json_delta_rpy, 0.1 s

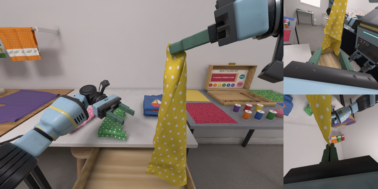R 503 -75 1196, 51 78 -35, -84 55 -1, 2. L 590 57 956, -49 -84 -21, -86 51 -1, 55. Base. Head 0 24. Camera 248 0 1201, 91 0 -41, 0 -100 0

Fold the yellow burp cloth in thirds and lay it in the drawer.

{"right": {"position": {"x": -0.7, "y": 1.2, "z": 0.0}, "grip": 0.00}, "left": {"position": {"x": -1.0, "y": -0.1, "z": 0.3}, "rotation": {"roll": 0.5, "pitch": 0.0, "yaw": -0.6}, "grip": 0.45}}
